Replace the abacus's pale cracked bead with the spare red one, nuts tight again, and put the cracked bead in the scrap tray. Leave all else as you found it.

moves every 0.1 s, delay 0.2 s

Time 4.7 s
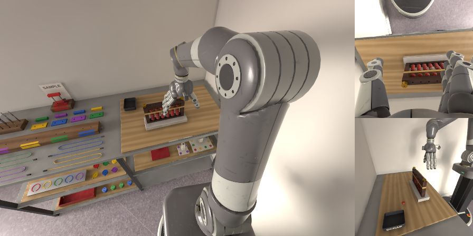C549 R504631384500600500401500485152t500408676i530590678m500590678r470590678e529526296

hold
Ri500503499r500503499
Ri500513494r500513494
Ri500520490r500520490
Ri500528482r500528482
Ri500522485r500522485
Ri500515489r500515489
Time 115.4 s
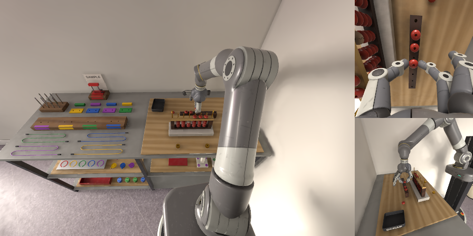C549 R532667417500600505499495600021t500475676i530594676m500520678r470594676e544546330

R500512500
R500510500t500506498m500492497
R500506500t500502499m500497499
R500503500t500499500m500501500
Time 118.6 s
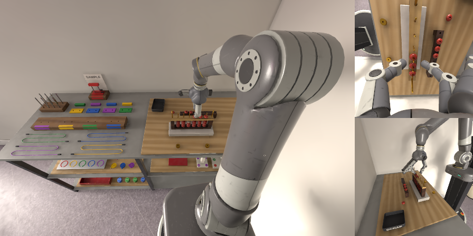C549 R526644388500600506498494600036t500469676i530624657m500529678r470623659e538527299

R500514500t500504500m500496500r500502498
R500508500t500510500m500495500
R500503500t500505500m500495500
Rt500505500m500495500
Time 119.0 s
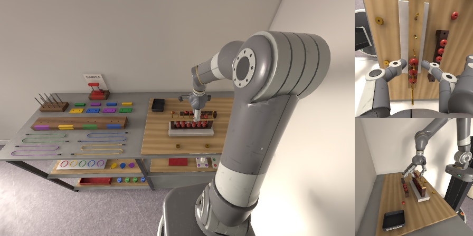C549 R526652388500600505498495600033t500470676i530624657m500527678r470622659e538528303

R500500500t500499500m500495500
Rt500501500m500499500
Rt500503499i500499501m500496498r500502498
Rt500507498i500494505m500492497r500499501
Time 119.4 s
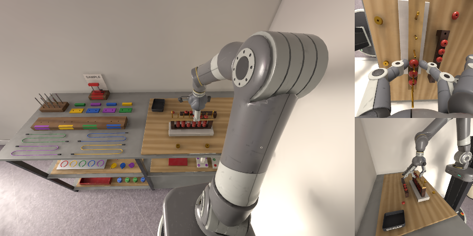C549 R526652388500600506498494600024t500475676i530624657m500522678r470622660e538528303

Rt500509497i500493506m500489496r500494505
R500498500i500492506m500490497r500492506
R500489500i500492506m500490497r500491507
R500478500i500492506r500493505
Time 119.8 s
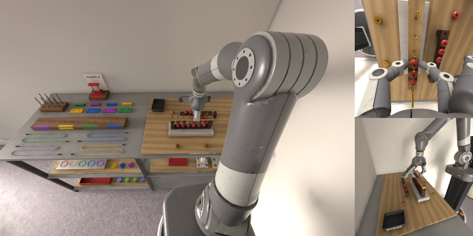C549 R526652388500600506498494600022t500476675i530619662m500521677r470618663e538528303

R500469500i500492505r500492505
R502467503i500492505r500496503
R510478519i500492505r500495503e507502507
R519494537i500492505r500495503
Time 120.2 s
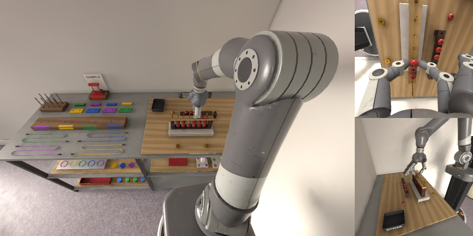C549 R526641388500600506498494600021t500476675i530609669m500521678r470608670e537526297

R523511546i500492505r500498501
R523523545i500493504r500498501
R518534537
R515545529i500498501r500497501
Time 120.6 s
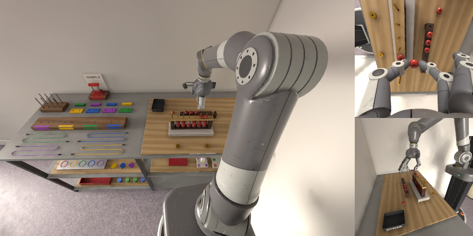C549 R534641404500600505499495600021t500476675i530600674m500521678r470604672e543534312

R511551521
R507549514i500499500r500497501
R503534507r500495502
R501518503
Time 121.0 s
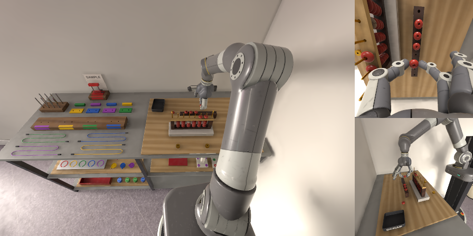C549 R540661416500600504499496600021t500476675i530597676m500521678r470601673e546544328

R500512500i500498500r500495502
R500512500
R500512500
R500510500t500505499m500492498
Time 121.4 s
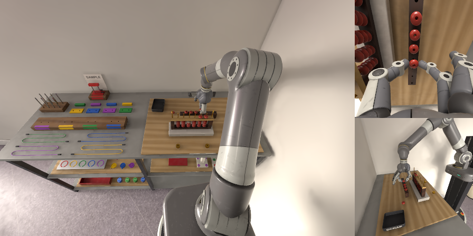C549 R541670417500600505499495600021t500476675i530594676m500521678r470596676e547547331

R500506500t500502499m500497499r500501500
R500503500t500499500i500501500m500501500
Rt500498500m500502500
Rt500497500m500503500
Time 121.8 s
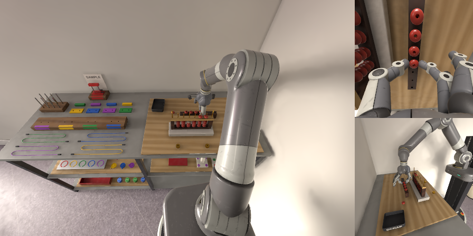C549 R541673417500600506498494600023t500476675i530594676m500523678r470596676e547548332

Rt500495500m500504500
Rt500495500i500514493m500505500r500514492
Ri500517491r500517490
R500498500i500517490r500522486
